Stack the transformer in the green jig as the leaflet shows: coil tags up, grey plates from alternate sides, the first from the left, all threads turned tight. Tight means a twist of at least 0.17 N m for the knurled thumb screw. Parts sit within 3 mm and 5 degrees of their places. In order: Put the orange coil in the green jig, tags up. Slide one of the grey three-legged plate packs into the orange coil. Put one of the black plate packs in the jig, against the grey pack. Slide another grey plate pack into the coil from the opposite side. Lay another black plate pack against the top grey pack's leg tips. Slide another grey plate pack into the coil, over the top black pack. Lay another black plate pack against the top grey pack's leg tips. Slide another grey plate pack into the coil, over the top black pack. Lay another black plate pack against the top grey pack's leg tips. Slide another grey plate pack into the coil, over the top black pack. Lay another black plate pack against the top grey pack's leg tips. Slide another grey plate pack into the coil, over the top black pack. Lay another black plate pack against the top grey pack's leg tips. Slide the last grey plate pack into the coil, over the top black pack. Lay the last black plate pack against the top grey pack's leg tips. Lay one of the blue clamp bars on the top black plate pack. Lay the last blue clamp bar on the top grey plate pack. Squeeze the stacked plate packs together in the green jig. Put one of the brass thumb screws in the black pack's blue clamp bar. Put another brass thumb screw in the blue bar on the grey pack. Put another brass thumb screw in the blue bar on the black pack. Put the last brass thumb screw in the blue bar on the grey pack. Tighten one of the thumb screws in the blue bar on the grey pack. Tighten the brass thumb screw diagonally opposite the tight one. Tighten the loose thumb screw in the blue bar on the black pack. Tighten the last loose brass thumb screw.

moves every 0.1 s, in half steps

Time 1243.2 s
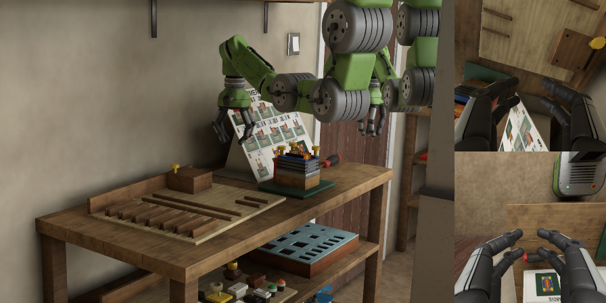C513 R625602775500600500441500419022t518481647i518519647m482519647r482481646e629561701 L509596708500600500405500530036t519526646i518474647m482475646r482526647e546553643

L401514479501560502500
L403516478501560502500
L406520479501560502500
L407524480502560504500
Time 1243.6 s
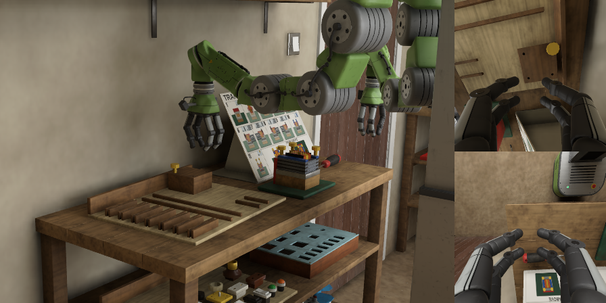C513 R625602775500600500441500419022t518481647i518519647m482519647r482481646e629561701 L485601703501600500432501574036t519526646i518474647m482475646r482526647e534555645

L421528482502554504500
L436528485501544502500
L458522488501532502500
L476516492502520504500
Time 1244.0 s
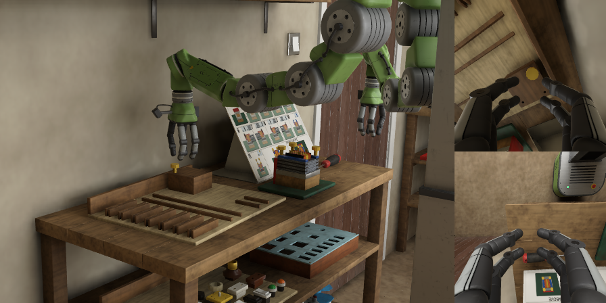C513 R625602775500600500441500419022t518481647i518519647m482519647r482481646e629561701 L473606701501600499456501590036t519526646i518474647m482475646r482526647e525554645

L491508496502510504500
hold
L501500497
hold
hold
